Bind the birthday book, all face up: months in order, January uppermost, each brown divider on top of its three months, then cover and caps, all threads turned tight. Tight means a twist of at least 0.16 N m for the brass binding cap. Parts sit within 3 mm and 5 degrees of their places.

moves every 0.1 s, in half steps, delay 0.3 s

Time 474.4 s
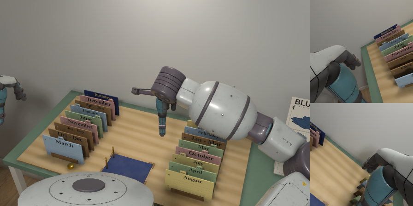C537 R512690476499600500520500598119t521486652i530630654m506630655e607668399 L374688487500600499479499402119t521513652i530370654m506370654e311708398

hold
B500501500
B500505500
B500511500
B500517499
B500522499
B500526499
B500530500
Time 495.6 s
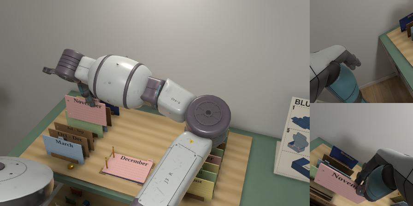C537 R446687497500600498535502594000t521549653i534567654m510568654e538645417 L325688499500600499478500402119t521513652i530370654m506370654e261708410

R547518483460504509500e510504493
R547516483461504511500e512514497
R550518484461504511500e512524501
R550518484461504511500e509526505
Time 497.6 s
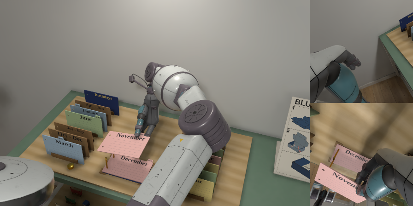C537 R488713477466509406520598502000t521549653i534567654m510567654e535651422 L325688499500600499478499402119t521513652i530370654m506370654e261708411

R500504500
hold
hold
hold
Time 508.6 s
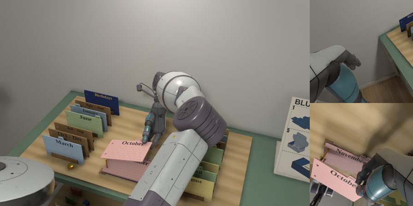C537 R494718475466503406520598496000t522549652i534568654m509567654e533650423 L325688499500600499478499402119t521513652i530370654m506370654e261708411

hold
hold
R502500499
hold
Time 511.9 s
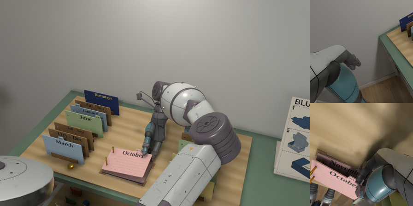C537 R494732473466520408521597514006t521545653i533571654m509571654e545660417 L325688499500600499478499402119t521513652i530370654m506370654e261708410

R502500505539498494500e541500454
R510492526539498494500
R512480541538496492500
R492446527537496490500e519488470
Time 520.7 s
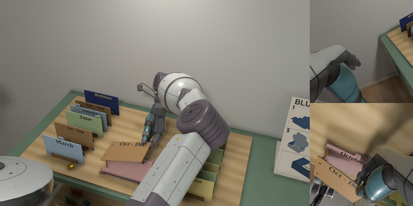C537 R494720475465504406515599499000t522547653i534567654m510564654e536652422 L325688499500600499478499402119t521513652i530370654m506370654e261708410

R497510499e512518497
R499514498t499513495m499495497
R502516499
R501510502
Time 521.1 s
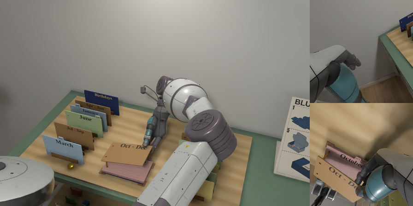C537 R494723475464504407510599501000t522547653i534567654m510564654e542660421 L325688499500600499478499402119t521513652i530370654m506370654e261708411

hold
hold
hold
R500512500
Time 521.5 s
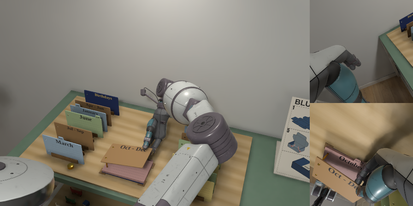C537 R494726475464504407510599500000t521548652i534567654m509565654e542662421 L325688499500600499478499402119t521513652i530370654m506370654e261708411

R500526500
R500534500
R500530500t500510497i499496499m499495498
R502514499t500503499i500499499m500498499
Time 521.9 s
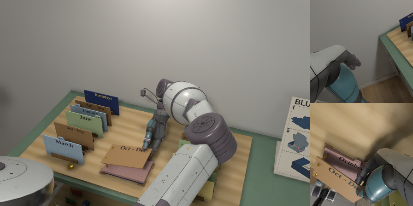C537 R494727475464504407510599501000t521548652i534567654m509565654e542663421 L325688499500600499478500402119t521513652i530370654m506370654e261708411

R500498500t500499500i500501500m500501500
R500490500
R500490500502500499500i500501500m500501500
R501496497512500497500t500499500i500501500m500501500e507474486
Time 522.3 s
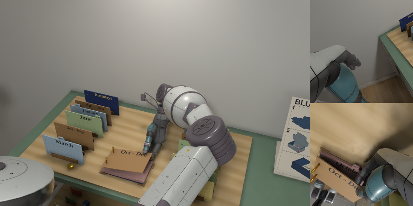C537 R494732475464504407510599500000t522547653i534568654m509565654e543666422 L325688499500600499478499402119t521513652i530370654m506370654e261708411

R499502494524498494500t500497500i500503500m500503500
R497502493534498492500t500494500i500506500m500508500e537476460
R497502493538500492500m500509500e551492451
R499504492539500494500t500498500m500506500e547484448
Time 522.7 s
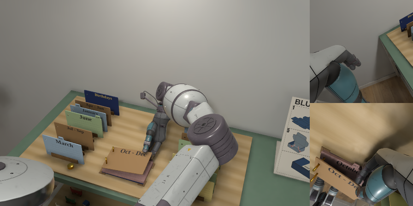C537 R494731475464510407511599506003t522545653i534569654m509567654e543664421 L325688499500600499478499402119t521513652i530370654m506370654e261708411

R499504492537498495500m500502500e539476450
R499502494536498493500e543490448
R501502497538498492500m500499500e545504449
R508500514539498494500t500500501
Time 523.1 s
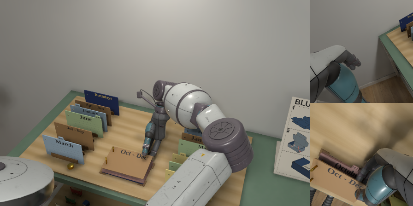C537 R494733473467536413516593532015t521540653i534575654m509576654e552659411 L325688499500600499478499402119t521513652i530370654m506370654e261708411

R516492530537498495500
R527462541534498492500e518492472
R538430542533500490500e519492470
R543412542532500488500
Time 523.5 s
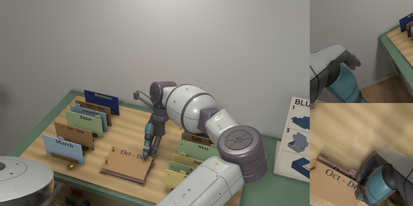C537 R495734475471560425520580556014t522541653i534575654m509575654e560658402 L325688499500600499478500402119t521513652i530370654m506370654e261708411

R546410539532500488500e515484469
R550414539531500486500e517494470
R561424534531500486500e523506468
R578444527531500486500e530518460
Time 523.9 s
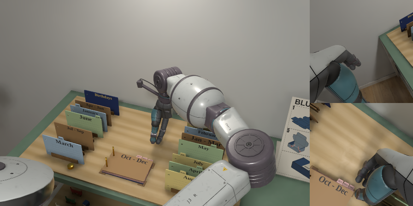C537 R504720485477578442525563574014t522541654i534575654m509575654e563656395 L325688499500600499478499402119t521513652i530370654m506370654e261708411

R591464519532500488500e537520446
R602480512532500488500e540524438
R604486507529500487500e541538440
R605494504527502488500
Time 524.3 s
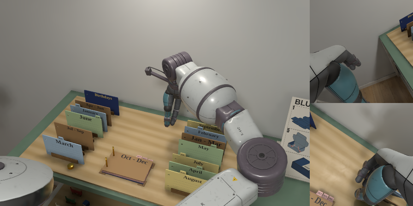C537 R518706493485591462530541586014t522541654i534575654m509575654e568656388 L325688499500600499478499402119t521513652i530370654m506370654e261708410

R605494506530502489500
R605494506530500489500
R603496505527500488500
R594510500526500489500e524526437
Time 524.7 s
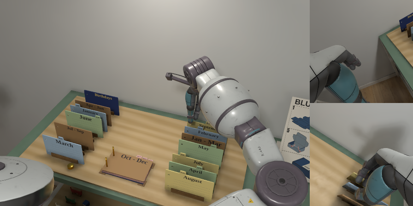C537 R540703495493598482534519592014t522541654i534575654m509575654e576663376 L325688499500600499478500402119t521513652i530370654m506370654e261708410

R583524496522500490500
R560534491516500493500
R537538490509500496500
R516526493
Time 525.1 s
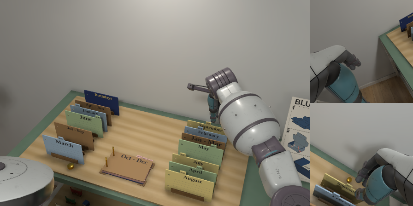C537 R562704497501600502534498594014t522541654i534575654m509575654e582670363 L325688499500600499478500402119t521513652i530370654m506370654e261708410

R504508498502500499500
R500500500
hold
R500504500
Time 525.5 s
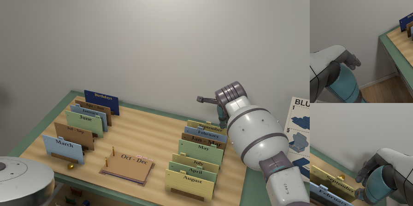C537 R569710495503600508534492594014t522541654i534575654m509575654e585675355 L325688499500600499478499402119t521513652i530370654m506370654e261708411

R500522500
R498540501500502500500
R498542501
R500532500
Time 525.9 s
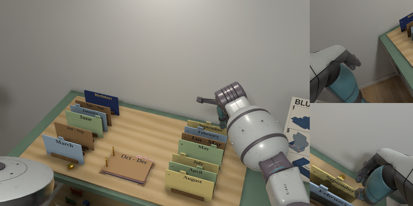C537 R569710495503600508534491594014t522541654i534575654m509575654e585675355 L325688499500600499478499402119t521513652i530370654m506370654e261708411

R500518500
hold
hold
Rt500503500i500499500m500498500
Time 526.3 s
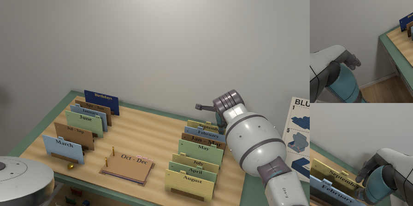C537 R569718495504600508535491593014t522541654i534575654m509575654e585677354 L325688499500600499478499402119t521513652i530370654m506370654e261708411

Rt500506500i500495500m500495500
Rt500506500
Rt500506500i500495500m500495500
Rt500506500i500495500m500495500
Ri500495500m500495500
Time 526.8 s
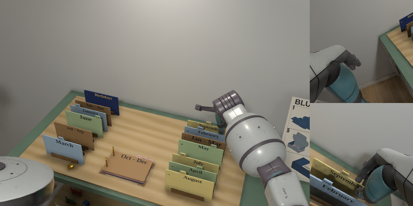C537 R569718496503600508535491593007t522544654i534573655m509572654e585678354 L325688499500600499478499402119t521513652i530370654m506370654e261708411

Rt500502499m500499500
Rt500507497i499498499m499497498
Rt501513495i498497498m499495497
Rt502517494i498495497m499494496
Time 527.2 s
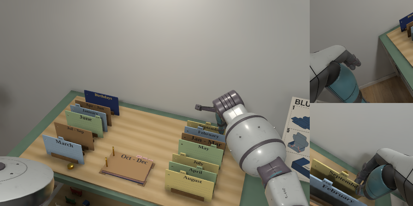C537 R569718496503600508535491593000t522548654i534568655m510568655e585678354 L325688499500600499478499402119t521513652i530370654m506370654e261708411

Rt502515495
Ri499494498m499493497
R500500500
hold
R500496500
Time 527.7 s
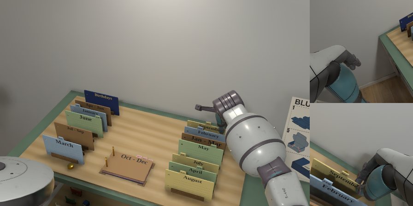C537 R569718496503600508535491593000t521549653i534568654m509568654e585678354 L325688499500600499478499402119t521513652i530370654m506370654e261708411

R500472500e498488501
R496442502e496476502
R483414505e492468517
R469400509e488464527
R458396514e484456533
R454402514496500502500e482464543
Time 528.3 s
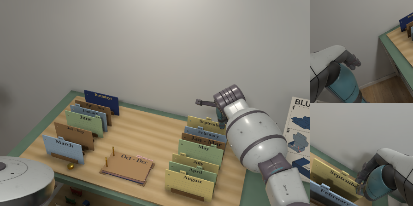C537 R568710496503600508535491593000t521549653i534568655m509568654e585675355 L325688499500600499478499402119t521513652i530370654m506370654e261708411

R443426504485500505500e478472558
R433460492473502508500
R430490485465504509500
R432504480461504511500
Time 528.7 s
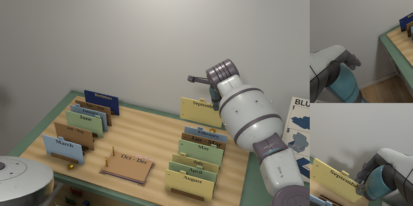C537 R559689498502600506535493593000t521549653i534568655m509568654e582667361 L325688499500600499479499402119t521513652i530370654m506370654e261708411

R433514477459504512500
R435516476459504512500
R435518476458504510500e467478554
R435518476460502509500e465478555
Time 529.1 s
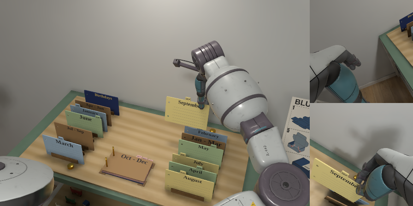C537 R544687494495598481537519591000t521549653i534568655m509568654e577662374 L325688499500600499478499402119t521513652i530370654m506370654e261708411

R435516476461502511500e465480550
R435518476459504512500e464482551
R435520476459504512500e464492553
R435520476461504511500e466500552
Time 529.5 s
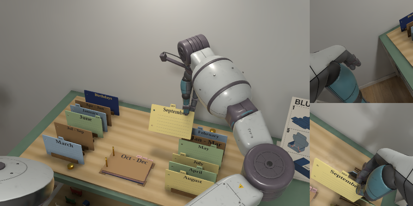C537 R530690487488588455536546581000t521549653i534568655m509568654e570658385 L325688499500600499478499402119t521513652i530370654m506370654e261708411

R437522477461504511500e467504550
R437522477459504512500
R441528480459504512500t501514495i498493497m500494497e467508545
R447536484459504512500e463492540
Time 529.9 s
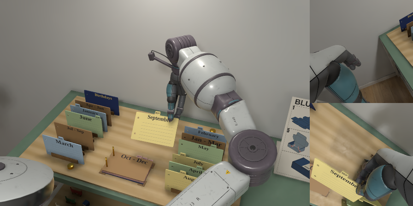C537 R516693481480571433534570563000t522549653i534568655m509567654e563656396 L325688499500600499478499402119t521513652i530370654m506370654e261708411

R458542488461504511500e458476538
R464548494461504511500e451472542
R471554498461504511500e446478546
R474556501461504511500e439480549
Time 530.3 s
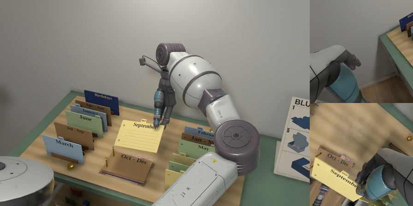C537 R504698476473547416528587539000t521549653i533568654m509567654e556656405 L325688499500600499478499402119t521513652i530370654m506370654e261708411

R476556500463504510500e432476548
R478552501469504509500e428478550
R485546500480502504500e453498536
R491544500490502502500e481516522
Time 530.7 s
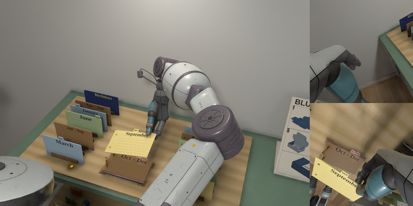C537 R497708475468518407522597512000t521549653i533568654m509567654e545651414 L325688499500600499479499402119t521513652i530370654m506370654e261708411

R499530498e501518508
R502516499498500501500e503514503
Re501506502
hold
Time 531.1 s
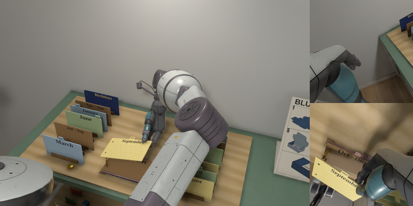C537 R494717475466504406518598498000t521549653i533568654m509567654e535650422 L325688499500600499478499402119t521513652i530370654m506370654e261708411

hold
hold
R499508498501500502500e510512498
R499518498500500504500e517524495
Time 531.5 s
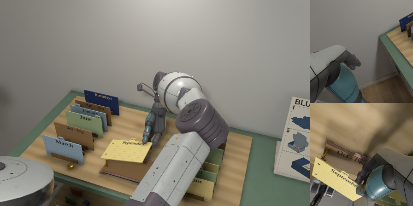C537 R494718475466504406518598497000t521549653i533568654m509567654e535652423 L325688499500600499478499402119t521513652i530370654m506370654e261708411

R501520497500500504500e517528499
R502516499e514524498
R500510500t500513495e506512499
R500512500
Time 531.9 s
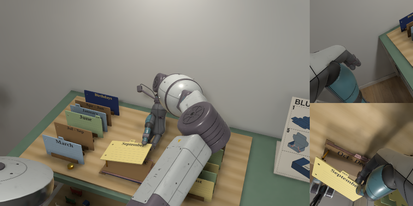C537 R494721475466503406516599498000t521549653i533568654m509567654e536654423 L325688499500600499478499402119t521513652i530370654m506370654e261708411

R498514501
R498516501e508518499
R500510500
hold
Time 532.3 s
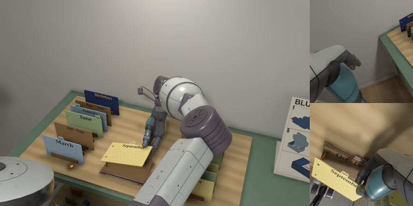C537 R494723475466503406516599498000t521549653i533568654m509567654e538658423 L325688499500600499478499402119t521513652i530370654m506370654e261708411

hold
hold
R500514500
R500530500
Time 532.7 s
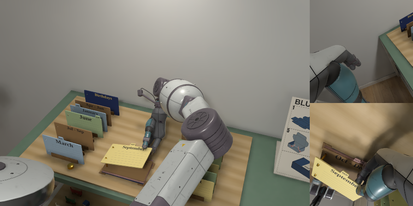C537 R494725475466503406516599498000t521549653i533568654m509567654e539660423 L325688499500600499478499402119t521513652i530370654m506370654e261708411

R500538500e506528504
R500532500t500510497i499495498m499496498e514536498
R502516499t500503499i500498499m500499499e511526500
R502500499t500499500i500501500m500501500e505508498
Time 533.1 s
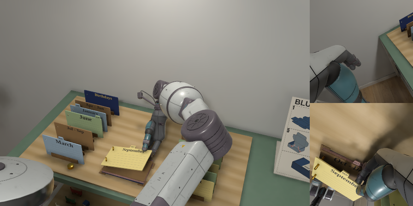C537 R494729475466503406516599498000t521549653i533568654m509567654e539662423 L325688499500600499478499402119t521513652i530370654m506370654e261708411

R500490500
R499490498502500499500t500499500i500501500m500501500
R499494498514500496500i500501500m500501500
R498496496526500495500t500497500i500503500m500503500
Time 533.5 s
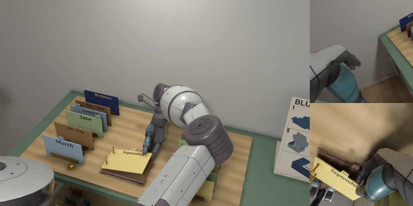C537 R494731475466503406516599498001t521548653i533569654m509568654e541667423 L325688499500600499478499402119t521513652i530370654m506370654e261708411

R499498492534500494500t500494500i500505500m500507500
R498500490538500492500m500505500e535454451
R499500492540498491500
R499500492540498491500e544480447
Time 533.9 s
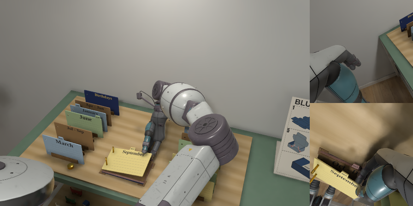C537 R494731474467516407518598510005t521546653i533571654m509571654e544663420 L325688499500600499478499402119t521513652i530370654m506370654e261708411

R500502496539498494500e549498448
R505502502539498494500
R510492513539496494500e540506456
R514478516539496494500e541510454
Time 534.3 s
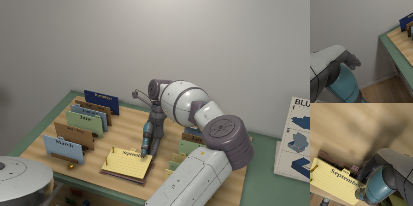C537 R493732473470543415524590537013t521541653i533575654m509575654e551656410 L325688499500600499478499402119t521513652i530370654m506370654e261708410

R518448496538498492500e547502438
R517416470538498487500e552492420
R519400454538500487500e554502415
R523402448536500488500e552514416
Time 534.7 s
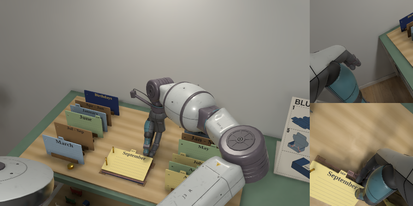C537 R496730476475566430526575561013t521541653i533575654m509575654e560657400 L325688499500600499478499402119t521514652i530370654m506370654e261708411

R538422444536498488500e552528411
R552442435534498487500e556544401
R568464426532498488500
R578480419530498489500e550558377
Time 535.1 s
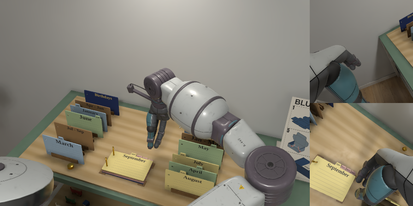C537 R501711467482586452532552580013t521541653i533575654m509575654e571657383 L325688498500600500478500402119t521514652i530370654m506370654e261708411

R582488418530498489500e547566363
R583494417530498489500
R582494420530498489500
R580496423528500490500
